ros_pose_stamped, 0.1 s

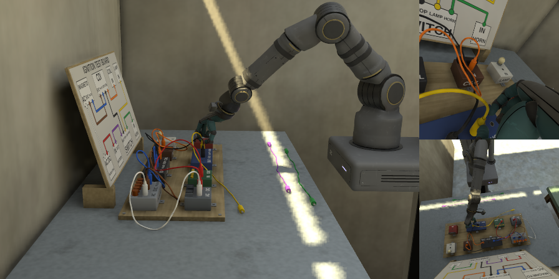R 567 -80 78, 19 13 -97, 57 -82 0, 9, tips 15 24 91, 14 55 91, 6 37 62. Base. Camera 536 1353 470, 1 -97 -26, -100 -1 1
pose: {position: {x: 0.5666, y: -0.0801, z: 0.0780}, orientation: {x: -0.948, y: -0.294, z: -0.113, w: 0.034}}
gripper: {position: 0.0095}
thumb: {thumb_x: 0.0148, thumb_y: 0.0237, thumb_z: 0.0905}
index: {index_x: 0.0145, index_y: 0.0550, index_z: 0.0915}
middle: {middle_x: 0.0055, middle_y: 0.0366, middle_z: 0.0623}
base: {forward: 0.0000, left: 0.0000, turn_left: 0.000}

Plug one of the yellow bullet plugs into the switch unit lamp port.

pose: {position: {x: 0.5663, y: -0.0805, z: 0.0780}, orientation: {x: -0.948, y: -0.297, z: -0.107, w: 0.034}}
gripper: {position: 0.0094}
thumb: {thumb_x: 0.0147, thumb_y: 0.0238, thumb_z: 0.0905}
index: {index_x: 0.0144, index_y: 0.0550, index_z: 0.0912}
middle: {middle_x: 0.0055, middle_y: 0.0367, middle_z: 0.0626}
